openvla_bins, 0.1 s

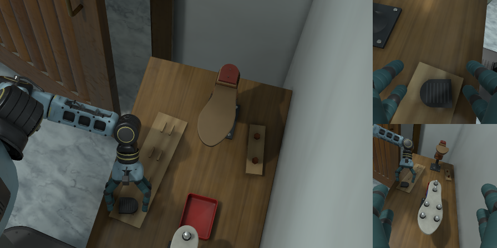R -101 437 1224, 22 -66 72, 96 2 -27, 112, tips 19 -66 131, 19 66 131, -19 66 131, -19 -66 131. L -160 219 1702, -3 92 38, -100 -3 -2, 77, tips 19 46 131, 19 -46 131, -19 -46 131, -19 46 131. Base. Camera 1706, 3 -43 -90

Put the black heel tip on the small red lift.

128 128 128 128 128 128 255 128 128 128 128 128 128 128 128 128 128 128 128 128 129 130 128 128 128 172 128 126 128 128 129 128 128 130 128 128 127 128 128 128 128
